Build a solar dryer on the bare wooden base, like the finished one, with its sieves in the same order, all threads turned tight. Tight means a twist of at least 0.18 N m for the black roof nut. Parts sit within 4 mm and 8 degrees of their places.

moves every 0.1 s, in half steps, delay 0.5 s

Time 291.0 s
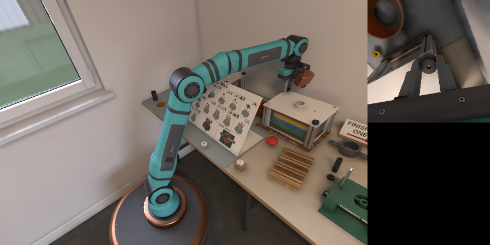C537 R618649487500600500599500513025

R498498500500366500500
R496498500500364500500
R497498501501370498500
R497498500501408499500
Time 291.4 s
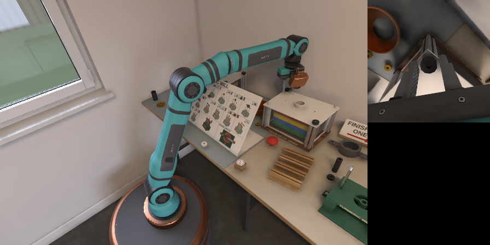C537 R618649487500600500599500516034

R497498499502462499485
R497496499500536500500
R497496499500590500500
R497496499500626500500
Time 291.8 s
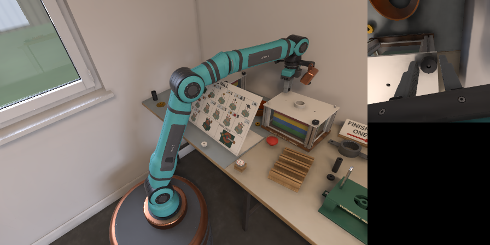C537 R618649487500600500555500583034

R497496500500636500495
R497496500500638500500
R497496501500628500500
R498496499500590500500
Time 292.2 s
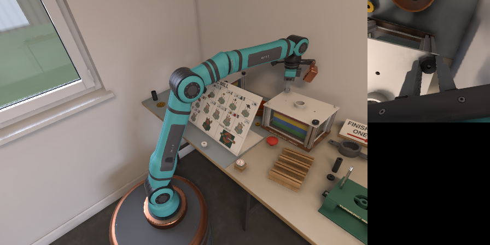C537 R618649487500600500558500582023

R498496500498538500510
R498496500498466500500
R498496500500410500500
R498498500500374500500
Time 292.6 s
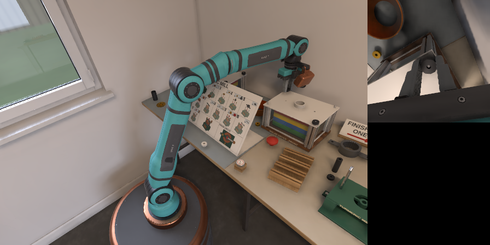C537 R618649487500600500599500513023

R498498500500364500500
R496498499500364500500
R497498501500372500500
R497498500500410500500
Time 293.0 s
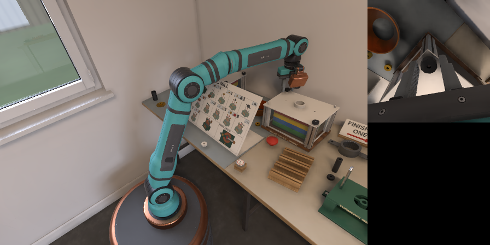C537 R618649487500600500599500516033

R498498501500454500500
hold
hold
hold
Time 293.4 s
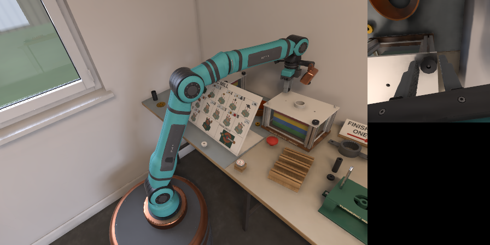C537 R618649486500600500556500583033

R497496499499546498485
R497496499499594498500
R497496499500630500500
R497496500500636500500
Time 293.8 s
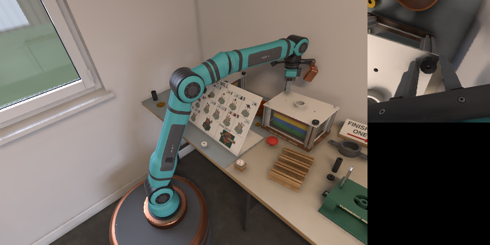C537 R618649487500600500537500593033

R497496500500636500500
R497496501500628500500
R497496501500590500500
R498496500500538500510
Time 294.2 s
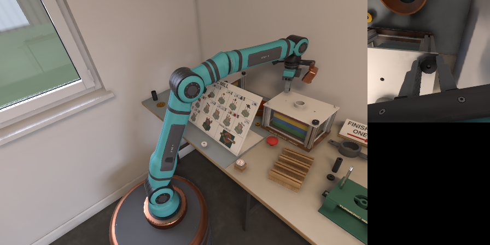C537 R618649487500600500573500568025

R498496500500466500509
R498498500500410500500
R498498500500376500500
R496498499500364500500
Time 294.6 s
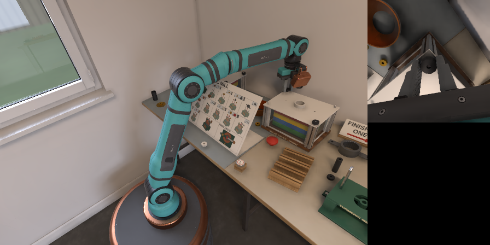C537 R618649486500600500600500499025

R496498499501364498500
R497498501501370498500
R497496500501410499500
R498496501500462500485
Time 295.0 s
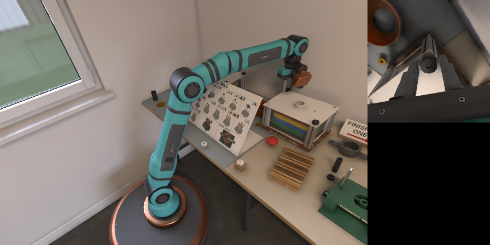C537 R618649487500600500593500536034

R497496499500534500500
R498498501500590500500
R497498499500626500500
R497498500500636500500
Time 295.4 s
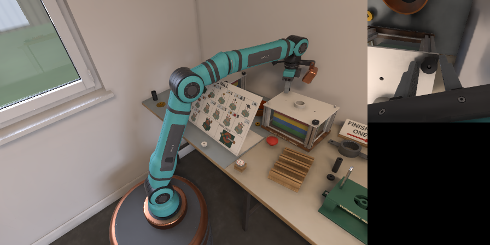C537 R618649487500600500542500591034

R497498500500636500495
R498498499500630500500
R498498499500590500500
R498498500500538500510
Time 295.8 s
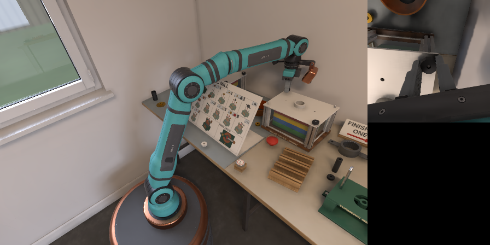C537 R618649487500600500573500568023

R498498500500466500500
R498498500500410500500
R496496500500374500500
R496496499500364500500
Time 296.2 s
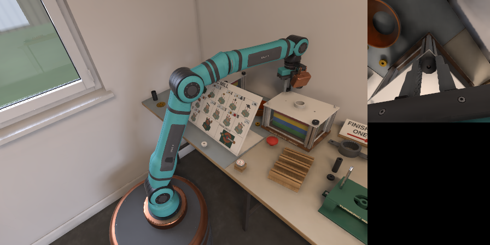C537 R618649487500600500600500498023

R498496499500364500500
R498498499498372499500
R497498500499410499500
R496498501500462500485
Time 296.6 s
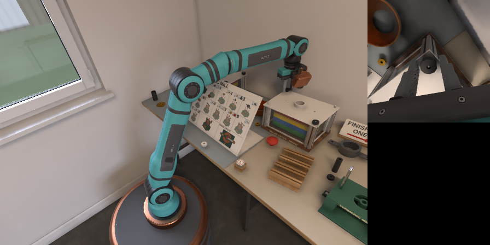C537 R618649487500600500593500536033

R498496501502534499500
R500498500502590499500
R499498498500626500500
R499498498500636500500
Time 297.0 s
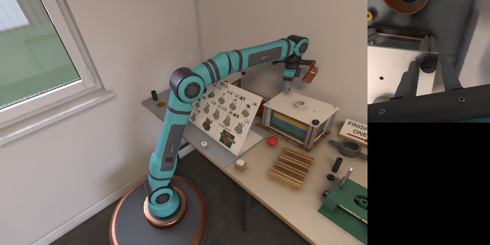C537 R618650486500600499542501591033

R499496499500638500500
R498496499500630500500
R498498499500590500500
R498498500500538500510
